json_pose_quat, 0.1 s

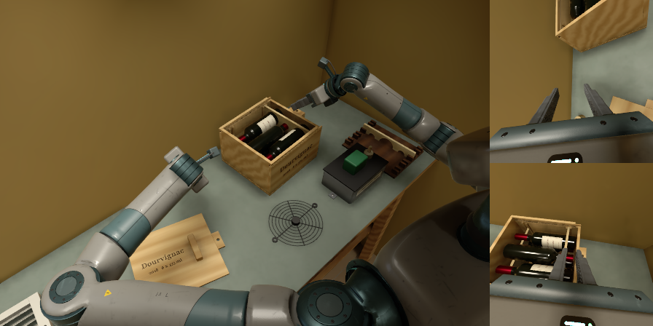R 784 -173 210, 64 27 -72, 32 -94 -6, 22. L 703 269 184, 68 -19 -71, -72 -37 -59, 63. Base. Camera -34 425 989, 61 -29 -73, -45 -90 -2
{"right": {"position": [0.784, -0.173, 0.210], "rotation": [0.090, -0.917, -0.139, -0.363], "gripper": 0.022}, "left": {"position": [0.703, 0.269, 0.184], "rotation": [0.135, -0.745, 0.547, -0.357], "gripper": 0.063}, "base": [0.000, 0.000, 0.000]}

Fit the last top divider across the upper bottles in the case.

{"right": {"position": [0.756, -0.227, 0.213], "rotation": [0.126, -0.923, -0.134, -0.337], "gripper": 0.032}, "left": {"rotation": [0.136, -0.745, 0.547, -0.357]}}
